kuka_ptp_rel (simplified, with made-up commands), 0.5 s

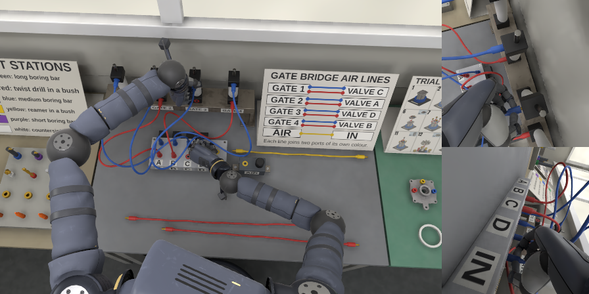R joints 43 23 -79 90 -22 -28 4, 595 46 50, 91 0 -42, 2 100 6, 2, tips 15 34 107, 19 56 110, 7 45 62, -10 43 56, -22 42 51. L joints 94 20 -96 67 -95 72 -22, 701 65 229, 43 -63 -65, 6 -70 71, 0, tips 14 -36 105, 18 -58 109, 6 -45 63, -10 -44 56, -22 -42 51. Torso joints 742. Base. Camera 82 -48 1191, 40 2 -92, 5 -100 0

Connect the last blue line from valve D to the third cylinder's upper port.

R: PTP_REL {A1 1.05, A2 0.32, A3 -0.56, A4 1.98, A5 1.67, A6 -1.78, A7 -0.95}
R: GRIP(0.0)
L: PTP_REL {A1 0.34, A2 2.02, A3 -0.24, A4 4.57, A5 -0.62, A6 0.12, A7 2.84}
L: GRIP(0.0)
L: SET_thumb({thumb_x -0.5, thumb_y -1.1, thumb_z 0.0})
L: SET_index({index_x 0.0, index_y 0.3, index_z 0.0})
SET_base({forward 0.2, left 0.0, turn_left -0.05})
